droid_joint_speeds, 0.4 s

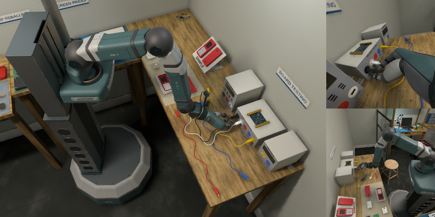R joints 13 63 106 -49 75, 683 -103 843, 73 43 -53, 44 -89 -12, 5, tips 16 32 125, 16 61 125, 7 43 75. Torso joints 692. Base. Camera 394 -763 1908, -1 56 -83, 100 -1 -2

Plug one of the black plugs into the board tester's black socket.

[0.00, -0.01, 0.00, 0.01, 0.00, 0.99, -0.001, 0.012, 0.001, 0.000, -0.008, 0.002, 0.000, 0.000, 0.000, 0.000, 0.000, 0.000, 0.000]
